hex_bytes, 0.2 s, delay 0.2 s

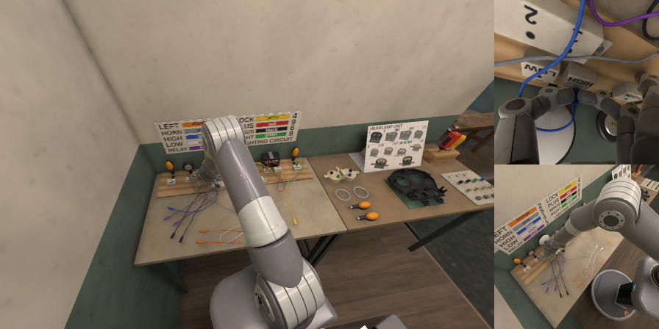R -239 840 744, -28 81 52, -86 4 -52, 4, tips 0 -15 160, 30 98 174, 0 11 162, -30 98 175. Base. Camera 890, 0 71 71, 100 0 0

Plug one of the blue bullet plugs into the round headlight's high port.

800800800800800800E168007ED8038008477C380080F8018008437C6800800800
